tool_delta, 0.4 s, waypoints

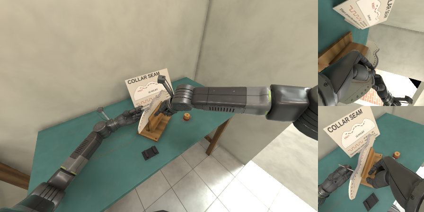R -17 393 405, -66 75 4, 41 31 86, 0, tips 15 35 124, 16 58 125, 6 43 74, -10 40 66, -21 39 60. L -108 393 451, 81 -59 -2, -38 -50 -77, 0, tips 16 -39 124, 16 -53 126, 6 -44 70, -10 -41 62, -21 -40 56. Base. Head 14 35. Camera 578, -1 65 76, 100 2 0

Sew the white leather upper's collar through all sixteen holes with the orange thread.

R500500500500500500501t501500500i500500500m500500500r500500500l500500500 L494500498500475500500t500497499i501504499m500500500r500500501l501500501 B500500500
